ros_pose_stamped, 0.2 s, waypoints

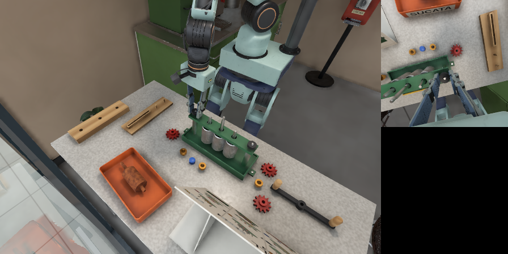R 399 -21 155, 0 0 -100, -6 -100 0, 28. Base. Camera 857 280 671, -55 -38 -75, -60 80 2
pose: {position: {x: 0.3986, y: -0.0210, z: 0.1551}, orientation: {x: 1.000, y: -0.030, z: 0.001, w: 0.002}}
gripper: {position: 0.0280}
base: {forward: 0.0000, left: 0.0000, turn_left: 0.000}

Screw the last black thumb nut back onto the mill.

pose: {position: {x: 0.3987, y: -0.0200, z: 0.1551}, orientation: {x: 0.963, y: -0.271, z: 0.001, w: 0.002}}
gripper: {position: 0.0217}
